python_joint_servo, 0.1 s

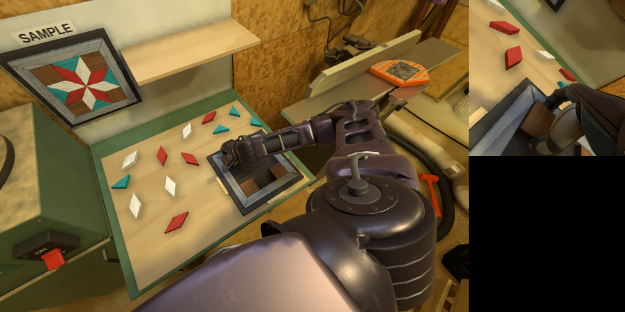R joints 49 59 -93 109 12 -52 83, 440 -224 47, 0 -3 -100, 100 0 0, 49, tips 13 7 104, 20 68 105, 6 68 105, -8 36 47, -18 35 43. Torso joints 709. Base. Head -32 58. Camera 109 -39 675, 45 -28 -85, -53 -85 0
arm.servo_j([0.858, 1.029, -1.621, 1.907, 0.210, -0.912, 1.445])
arm.gripper.move(0.049)
arm.move_thumb(0.013, 0.007, 0.104)
arm.move_index(0.020, 0.068, 0.105)
arm.move_middle(0.006, 0.068, 0.105)
arm.move_ring(-0.008, 0.036, 0.047)
arm.move_little(-0.018, 0.035, 0.043)
torso.move(0.709)
base.move(0.000, 0.000, 0.000)
head.move(-0.557, 1.013)

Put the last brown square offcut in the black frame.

arm.servo_j([0.862, 1.032, -1.620, 1.916, 0.215, -0.917, 1.442])
arm.gripper.move(0.051)
arm.move_thumb(0.013, 0.005, 0.104)
arm.move_index(0.020, 0.070, 0.105)
arm.move_middle(0.006, 0.070, 0.105)
arm.move_ring(-0.008, 0.035, 0.048)
arm.move_little(-0.018, 0.035, 0.042)
